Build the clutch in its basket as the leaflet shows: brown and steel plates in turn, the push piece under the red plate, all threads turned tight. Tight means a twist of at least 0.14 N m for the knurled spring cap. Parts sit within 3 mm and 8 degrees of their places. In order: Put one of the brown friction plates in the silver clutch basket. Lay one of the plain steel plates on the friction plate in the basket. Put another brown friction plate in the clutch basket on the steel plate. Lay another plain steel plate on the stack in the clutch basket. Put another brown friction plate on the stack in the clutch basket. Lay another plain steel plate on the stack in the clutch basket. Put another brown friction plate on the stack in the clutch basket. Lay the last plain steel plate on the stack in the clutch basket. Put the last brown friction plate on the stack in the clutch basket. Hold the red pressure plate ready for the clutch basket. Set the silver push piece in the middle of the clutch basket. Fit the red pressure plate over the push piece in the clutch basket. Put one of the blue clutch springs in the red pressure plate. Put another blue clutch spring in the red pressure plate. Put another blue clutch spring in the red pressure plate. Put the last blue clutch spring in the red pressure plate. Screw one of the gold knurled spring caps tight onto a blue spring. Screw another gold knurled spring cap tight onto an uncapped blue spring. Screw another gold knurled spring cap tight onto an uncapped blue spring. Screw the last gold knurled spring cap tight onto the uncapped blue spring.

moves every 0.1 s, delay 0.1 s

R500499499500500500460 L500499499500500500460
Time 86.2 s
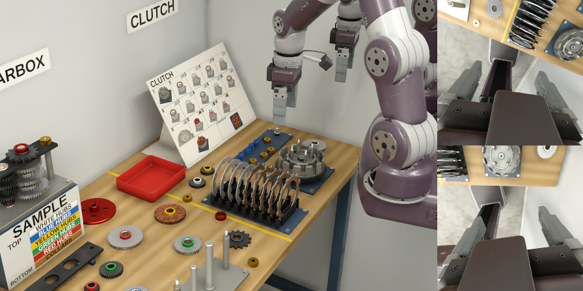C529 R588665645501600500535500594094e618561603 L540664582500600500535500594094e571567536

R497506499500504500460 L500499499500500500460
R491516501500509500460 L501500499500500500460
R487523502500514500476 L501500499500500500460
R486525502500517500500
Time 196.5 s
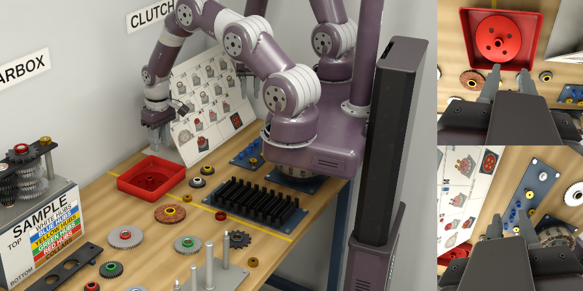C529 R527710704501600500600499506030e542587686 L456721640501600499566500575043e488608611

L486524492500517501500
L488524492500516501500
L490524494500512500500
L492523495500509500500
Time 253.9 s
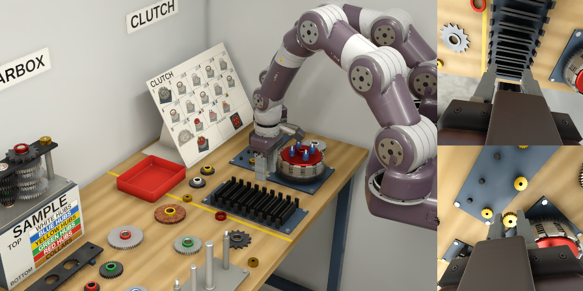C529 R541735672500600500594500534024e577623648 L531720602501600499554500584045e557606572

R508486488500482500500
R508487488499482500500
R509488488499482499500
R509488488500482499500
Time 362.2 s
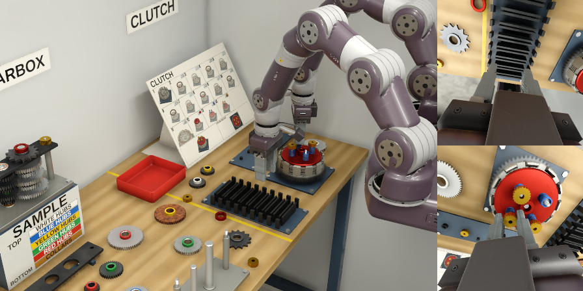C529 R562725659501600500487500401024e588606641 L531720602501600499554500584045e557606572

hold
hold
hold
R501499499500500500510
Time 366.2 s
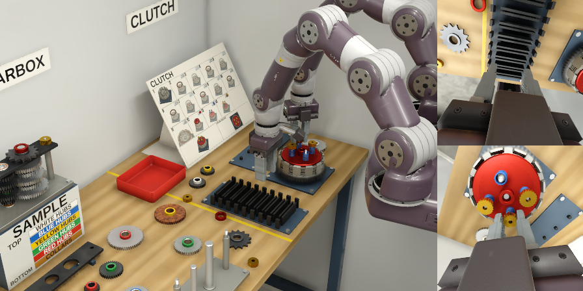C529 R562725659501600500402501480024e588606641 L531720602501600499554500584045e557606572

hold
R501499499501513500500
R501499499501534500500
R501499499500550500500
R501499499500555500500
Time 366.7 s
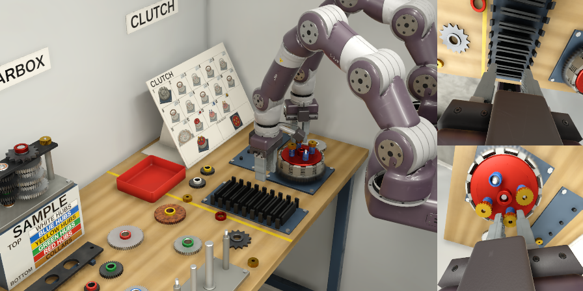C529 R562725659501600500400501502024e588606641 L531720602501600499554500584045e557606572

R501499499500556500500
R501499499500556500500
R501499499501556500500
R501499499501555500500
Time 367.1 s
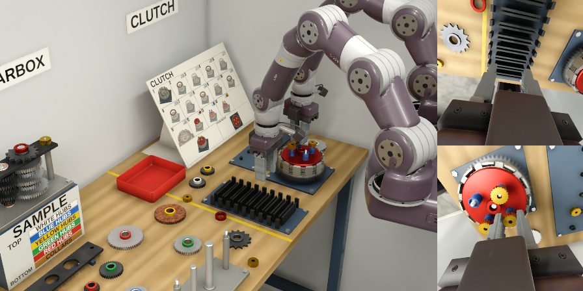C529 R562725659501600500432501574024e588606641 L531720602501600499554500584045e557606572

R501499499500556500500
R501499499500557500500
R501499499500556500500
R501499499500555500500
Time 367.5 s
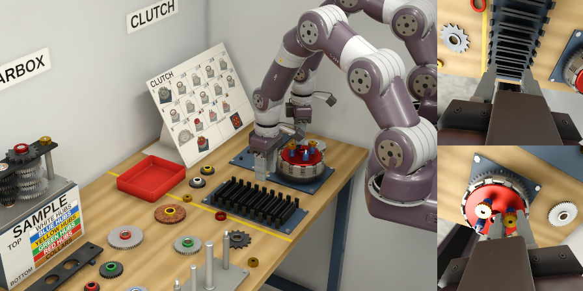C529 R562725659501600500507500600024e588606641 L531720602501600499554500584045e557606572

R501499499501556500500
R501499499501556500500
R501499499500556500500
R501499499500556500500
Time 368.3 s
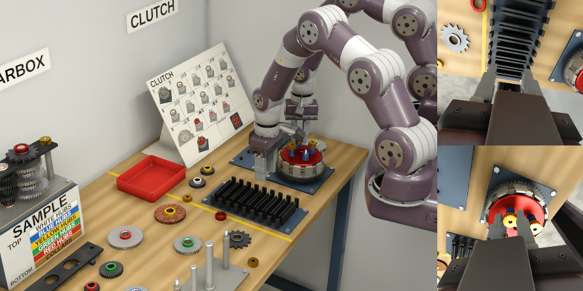C529 R562725659501600500599499489024e589606641 L531720602501600499554500584045e557606572

R501499499500550500500
R501499499500540499500
R501499499500531499500
R501499499500525500500
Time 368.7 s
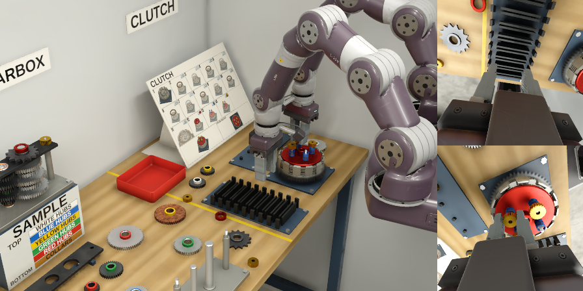C529 R562726659501600500568499427024e588606641 L531720602501600499554500584045e557606572

R501499499500521500500
R501499499500518500500
R501499499500513500500
R501499499500507500500
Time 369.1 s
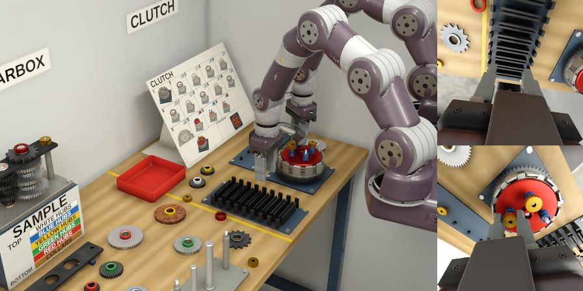C529 R562726659501600500543499410024e588606641 L531720602501600499554500584045e557606572

hold
hold
R500499499500501500510
R500499499500501500508
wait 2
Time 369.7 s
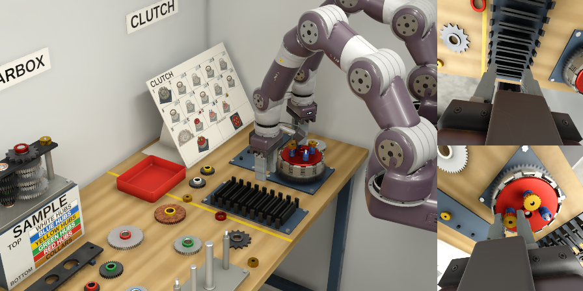C529 R562726659501600500537499407024e588606641 L531720602501600499554500584045e557606572

hold
hold
R501498499
R501492498
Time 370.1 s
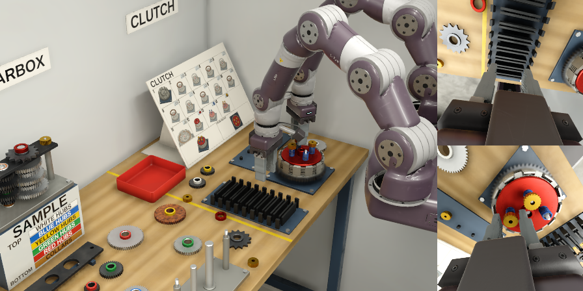C529 R562726659501600500537499407032e588606641 L531720602501600499554500584045e557606572

R501485500500498500504
R497481506500492500500
R493482513500486500500
R491489517500482500500
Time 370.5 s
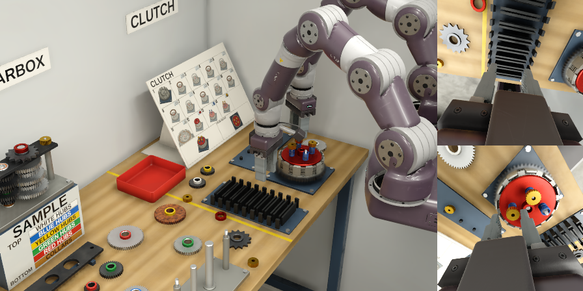C529 R561720661501600500544499410036e590603640 L531720602501600499554500584045e557606572

R491497518500481500500
R492502518500482500500
R492503516501482500500
R492503515501481500500
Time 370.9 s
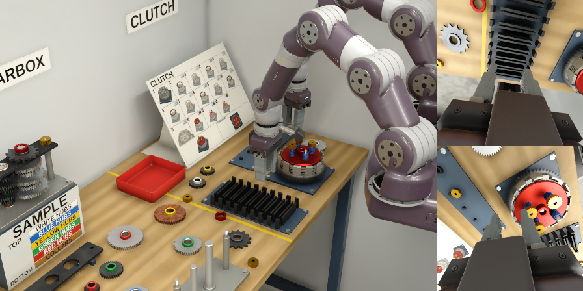C529 R558719669501600499566499425036e590605644 L531720602501600499554500584045e557606572

R493503514500481500500
R494504513500482500500
R493504513501482501500
R493505513501481501500
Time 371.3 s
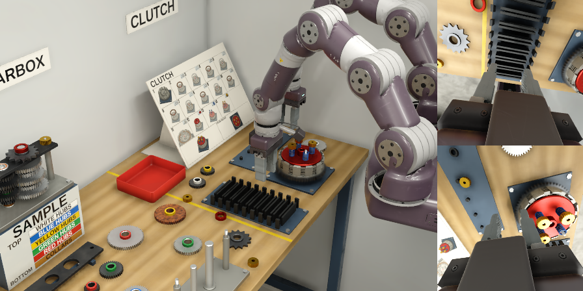C529 R554721675501600500584499445036e588609648 L531720602501600499554500584045e557606572

R494505512500481500500
R494505512500482500500
R494505512500482500500
R494505512501482501500
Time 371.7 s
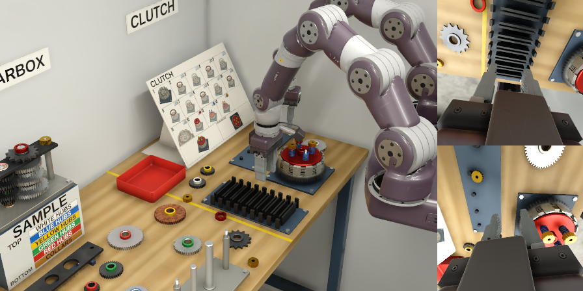C529 R552723681501600500595499470036e586613651 L531720602501600499554500584045e557606572

R494506512501482501500
R494506512501481500500
R494507512500481500500
R494507513500482500500
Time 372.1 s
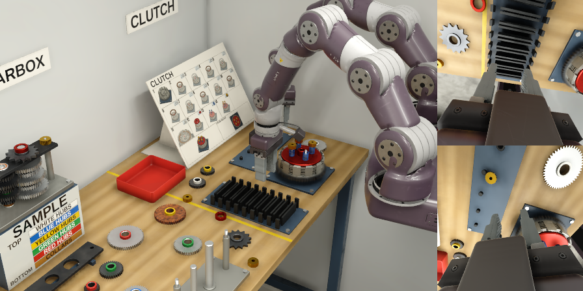C529 R549726687501600500600499497036e584618654 L531720602501600499554500584045e557606572

R494508513500482500500
R493509513501481500500
R492510514501481501500
R492513516501482501500
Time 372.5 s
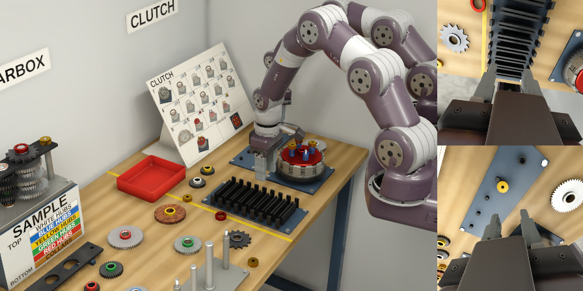C529 R546730693501600500597499524036e583625658 L531720602501600499554500584045e557606572

R492516516500483500500
R493519515500488500500
R494521512501493501500
R497514507501497501500
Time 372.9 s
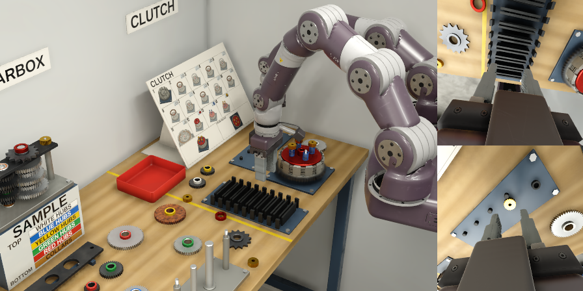C529 R543738700501600499590499544036e581635662 L531720602501600499554500584045e557606572

hold
hold
hold
R501510497
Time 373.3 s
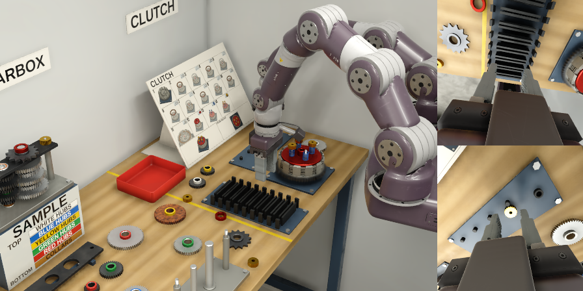C529 R542741701501600500589499546036e580640663 L531720602501600499554500584045e557606572

R502521497500499500500
R502521497
R501514499
R501506498
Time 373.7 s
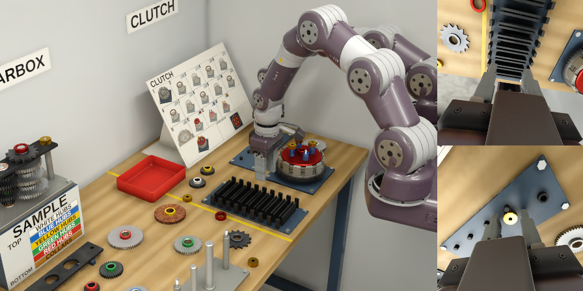C529 R542748701501600500589499546036e580645663 L531720602501600499554500584045e557606572

hold
hold
R501499499500500500464
hold
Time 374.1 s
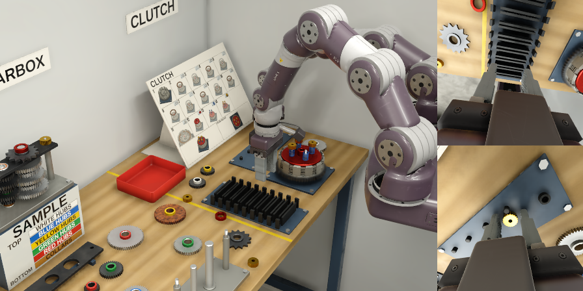C529 R543749701501600500589499546036e580646663 L531720602501600499554500584045e557606572

hold
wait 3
R500492499
R500484498
R502473494501496500500
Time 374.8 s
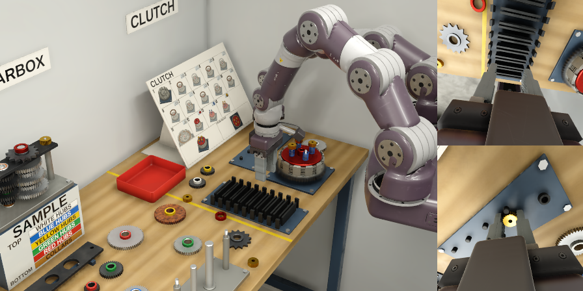C529 R543748701501600500589499546024e580646664 L531720602501600499554500584045e557606572

R504465489501491500500
R507462481500486500500
R511464473499484499500
R513469469499482499500
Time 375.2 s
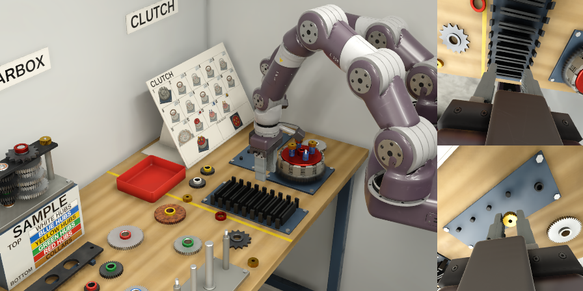C529 R544736697500600501583499556024e581632660 L531720602501600499554500584045e557606572

R514474467499481499500
R514479467500481499500
R514482466500481499500
R514486466499481500500
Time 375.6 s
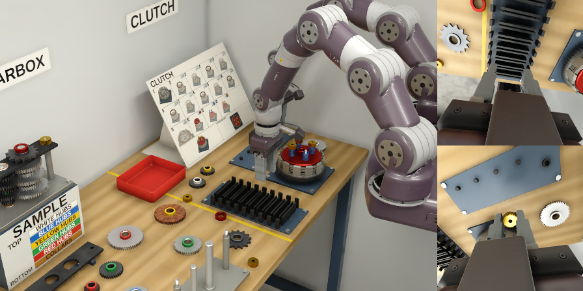C529 R549725684500600501565499576024e585617653 L531720602501600499554500584045e557606572

R515487466499482500500
R515488464499482499500
R516490462500481499500
R517492459500481499500
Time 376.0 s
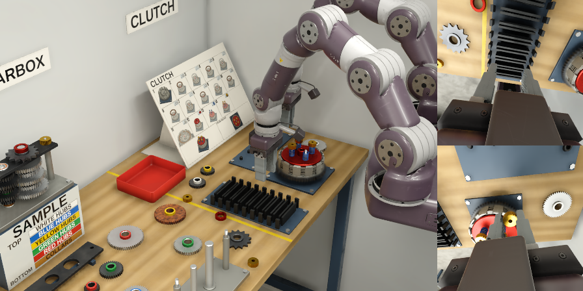C529 R555720670500600501543499590024e588607645 L531720602501600499554500584045e557606572

R518494457499482500500
R519497457499485500500
R518501460499488500500
R514507468500493499500
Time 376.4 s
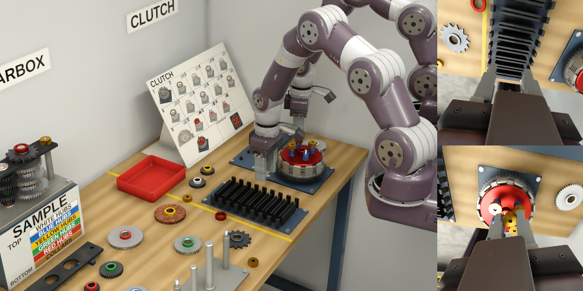C529 R562718653500600501520499598024e591600635 L531720602501600499554500584045e557606572

R510512477
R506509488
hold
R501499499
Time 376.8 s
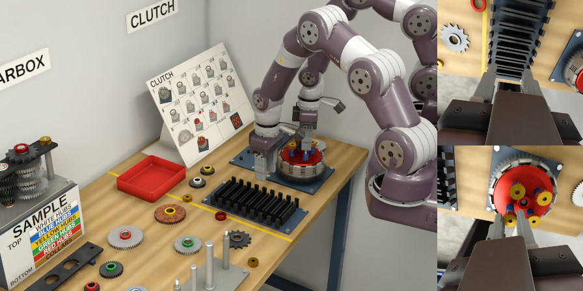C529 R566722644501600501514499599024e590601631 L531720602501600499554500584045e557606572

hold
hold
R501501499499500501500
R501503499
